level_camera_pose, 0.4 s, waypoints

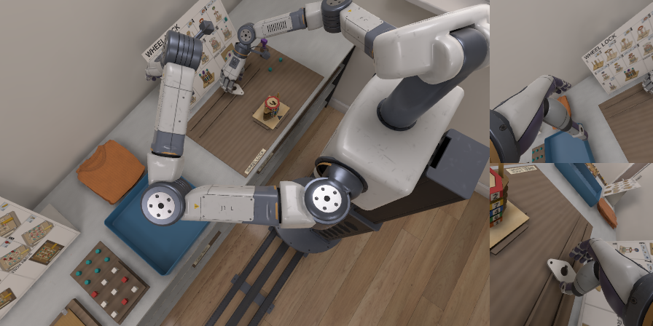R -75 987 719, -6 100 5, -58 0 -81, 60, tips 15 11 124, 21 85 125, 4 86 125, -12 85 122, -27 87 109. L -222 638 478, 0 100 0, 81 0 -59, 96, tips 15 12 123, 21 -106 124, 4 -106 125, -13 -107 122, -28 -104 102. Base. Camera 1880, -3 94 33, 100 3 0
R481747430494600505442500419060t500500500i500500500m500500500r500500500l500500500 L445659370500600500581500441096t500500500i500500500m500500500r500500500l500500500 B500500500

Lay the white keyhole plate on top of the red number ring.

R480749430493600503441499419060t500499500m500498500
